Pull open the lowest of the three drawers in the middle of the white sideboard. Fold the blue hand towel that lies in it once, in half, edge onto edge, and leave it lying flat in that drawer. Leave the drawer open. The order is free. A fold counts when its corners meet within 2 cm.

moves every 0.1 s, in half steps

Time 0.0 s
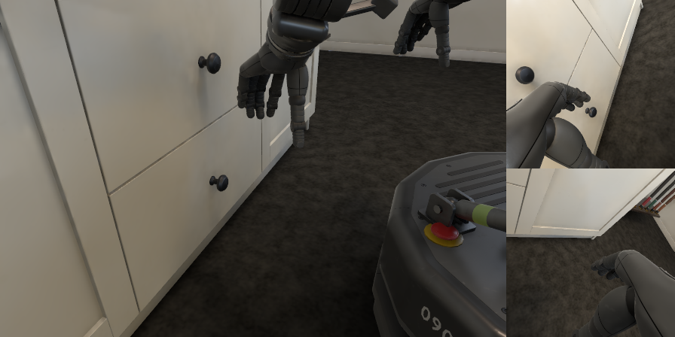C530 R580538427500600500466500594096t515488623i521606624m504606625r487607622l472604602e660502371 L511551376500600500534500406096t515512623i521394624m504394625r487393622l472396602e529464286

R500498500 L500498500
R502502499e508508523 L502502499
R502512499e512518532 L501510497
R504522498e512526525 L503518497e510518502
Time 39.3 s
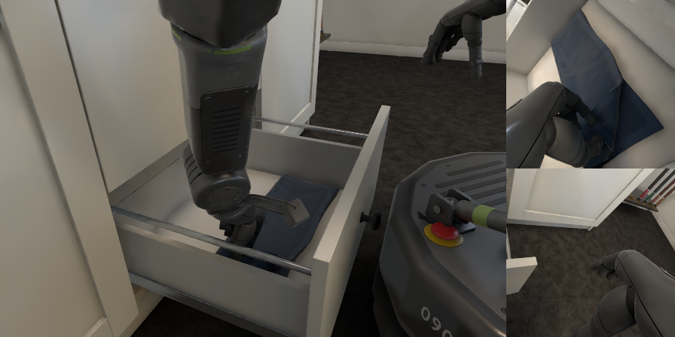C530 R595543426500600500466500594096t515488623i521606624m504606625r487607622l472604602e677508376 L494602362482598494460487409005t516467622i516437623m507457571r490460564l479461557e500481313

L500432496503500503500m500500502l500500502
L497416493509502509500m500500502
L495400489516502517500m500500501l500500501
L491388489521504521500
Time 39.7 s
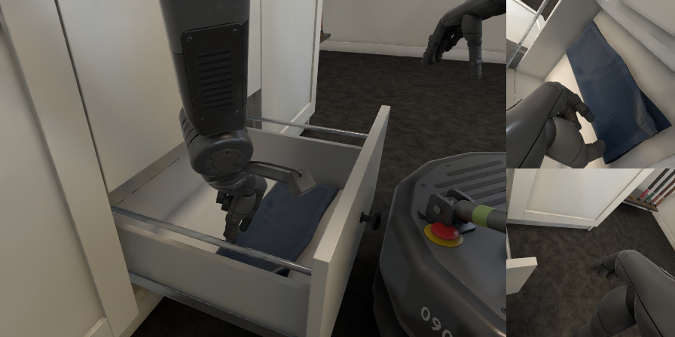C530 R595543426500600500466500594096t515488623i521606624m504606625r487607622l472604602e677508376 L493587361477597499460489409016t515475624i515431625m507457573r490460566l479461559e498469304

L492386486521504521500
L488384488522504523500e577442418
L487386486522504523500
L486386484522502523500
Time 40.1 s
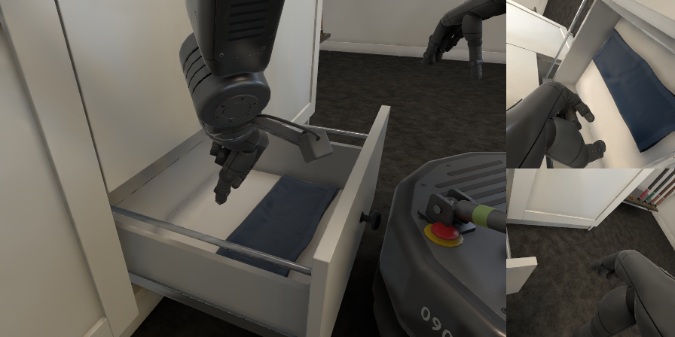C530 R595543426501600500466500594096t515488623i521606624m504606625r487607622l472604602e677508376 L491566359464592513458496409017t515475624i515431625m507457574r490460566l478461560e511457289

L489392485519502522500
L493426490514502516500
L495464494
hold
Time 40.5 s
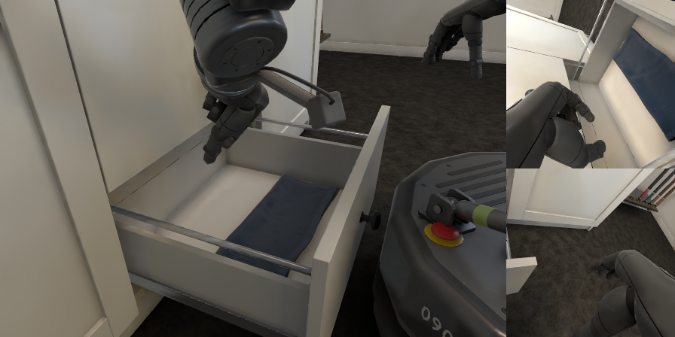C530 R595543426500600500466500594096t515488623i521606624m504606625r487607622l472604602e677508376 L489551358455587522457500410017t515475624i515431625m507457574r490460566l478461560e523450282

hold
hold
hold
hold
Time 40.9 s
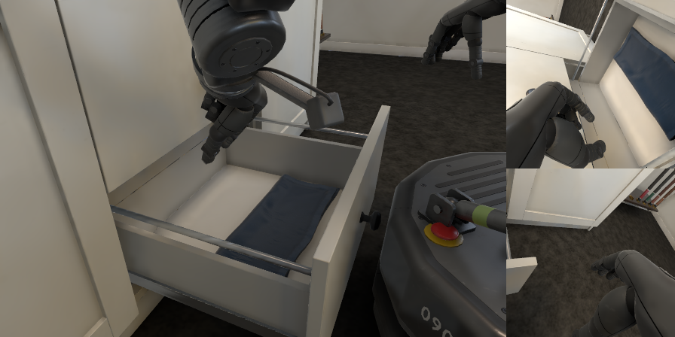C530 R595543426500600500466500594096t515488623i521606624m504606625r487607622l472604602e677508376 L489551358455587522457500410017t515475624i515431625m507457574r490460566l478461560e524451282

hold
hold
hold
hold
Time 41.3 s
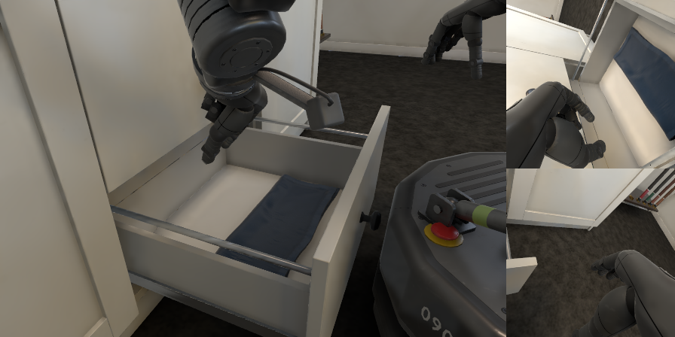C530 R595543426500600500466500594096t515488623i521606624m504606625r487607622l472604602e677508376 L489551358455587522457500410017t515475624i515431625m507457574r490460566l478461560e524451282

done
